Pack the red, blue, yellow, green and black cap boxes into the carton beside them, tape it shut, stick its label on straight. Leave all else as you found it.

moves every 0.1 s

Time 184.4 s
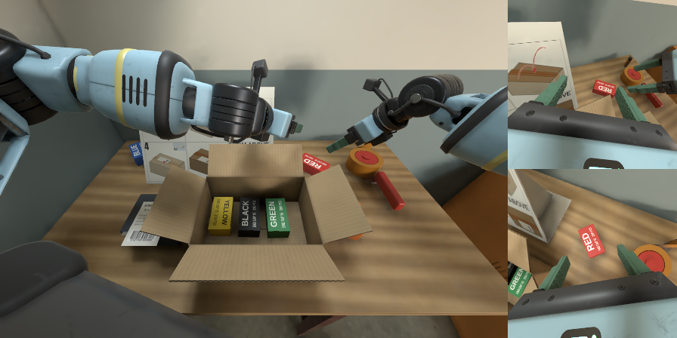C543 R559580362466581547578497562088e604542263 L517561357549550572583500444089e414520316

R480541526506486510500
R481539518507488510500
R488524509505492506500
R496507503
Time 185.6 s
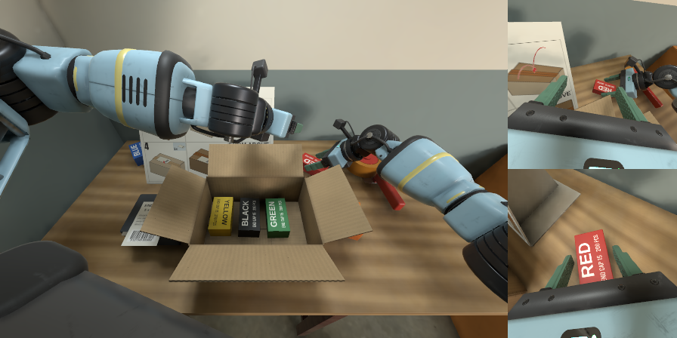C543 R549608372447572545565500576072e586562271 L517561357549550572583500444089e414520316

R498511502
hold
hold
R500500500500500500479
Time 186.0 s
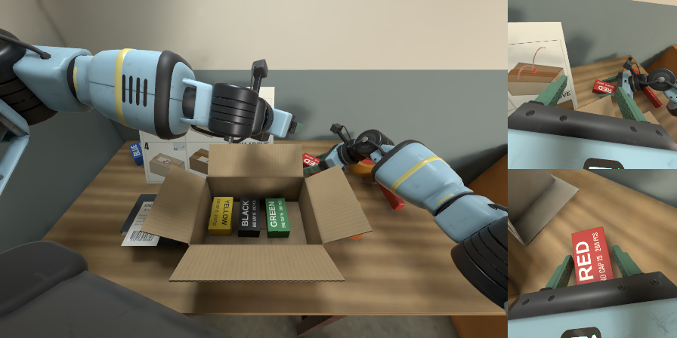C543 R548612373447572545565500576072e584564272 L517561357549550572583500444089e414520316

hold
hold
hold
hold
hold
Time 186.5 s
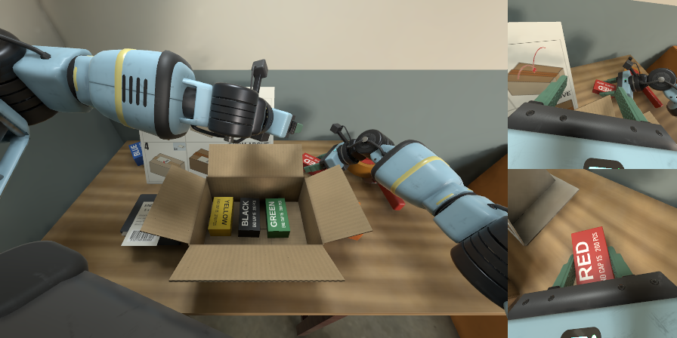C543 R548612373447572545565500576054e584564272 L517561357549550572583500444089e414520316

R503478502500505497500 L487499506496494497500
R507456502500510494500 L473497512492488495500
R507445499500511494500 L464493515490486494500e479499493
R504449495500510495500 L462489516490486494500e478496491
